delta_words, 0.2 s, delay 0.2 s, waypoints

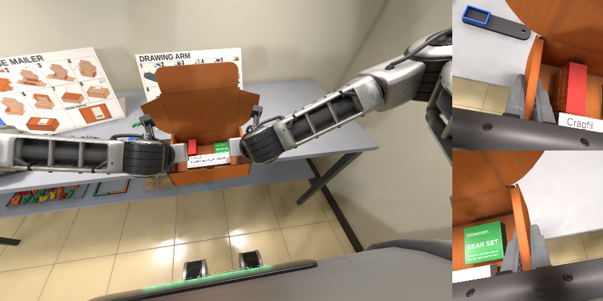R 53 384 323, -9 77 63, 99 0 14, 9. L -165 383 291, -9 77 63, 99 0 14, 9. Base. Head -8 52. Camera 492, 0 78 62, 100 0 0

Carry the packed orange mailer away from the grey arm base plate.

R right 4 down 7 away 38 tipaway 0 close 9 L right 4 down 7 away 38 tipaway 0 close 9 B500500500
